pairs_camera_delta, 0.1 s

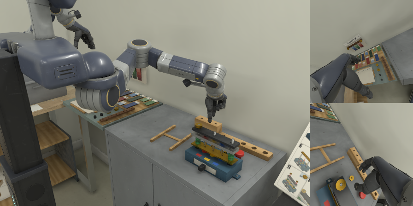R 230 54 1057, 3 92 39, 30 -38 87, 42, tips 15 18 125, 23 75 126, 6 76 125, -10 41 66, -21 39 59. L -346 -265 1256, 2 92 39, -54 34 -77, 96, tips 15 12 123, 21 -106 124, 4 -106 125, -13 -107 122, -28 -104 102. Base. Camera 1555, -2 -92 -40

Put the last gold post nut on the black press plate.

R: position x=+10 y=+1 z=+6 rotation rx=-0.3 ry=-8.3 rz=-3.6 grip=+1 thumb thumb_x=+0 thumb_y=+0 thumb_z=+0 index index_x=+0 index_y=+0 index_z=+0 middle middle_x=+0 middle_y=+1 middle_z=+0 little little_x=-1 little_y=+0 little_z=+0 | L: position x=+0 y=+0 z=+0 | base forward=+0 left=+0 turn_left=+0.0
